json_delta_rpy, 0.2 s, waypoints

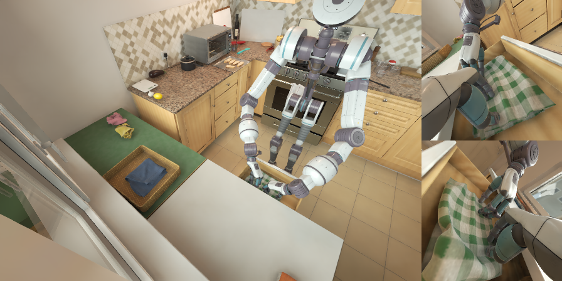R 745 -7 685, 37 -1 -93, 46 87 18, 12, tips 22 42 153, 30 74 154, 5 75 154. L 728 136 684, 0 -2 -100, 0 100 -2, 42, tips 22 -27 153, 30 -89 155, 6 -90 154. Base. Camera 1465 237 1859, -54 -45 -71, -62 79 -4

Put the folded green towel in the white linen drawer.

{"right": {"position": {"x": 15.0, "y": -1.0, "z": -3.0}, "rotation": {"roll": 0.1, "pitch": -0.1, "yaw": 0.0}, "grip": 0.12, "thumb": {"thumb_x": -0.3, "thumb_y": -2.4, "thumb_z": 0.3}, "index": {"index_x": 0.0, "index_y": 0.2, "index_z": 0.1}, "middle": {"middle_x": 0.5, "middle_y": -0.3, "middle_z": 0.1}}, "left": {"position": {"x": 7.0, "y": -0.1, "z": -2.0}, "rotation": {"roll": -0.2, "pitch": 0.0, "yaw": 0.0}, "grip": 0.36, "thumb": {"thumb_x": -1.8, "thumb_y": 1.0, "thumb_z": 1.0}, "index": {"index_x": 0.0, "index_y": -0.1, "index_z": 0.0}, "middle": {"middle_x": 0.0, "middle_y": -0.3, "middle_z": 0.0}}, "base": {"forward": 0.1, "left": 0.0, "turn_left": 0.0}}
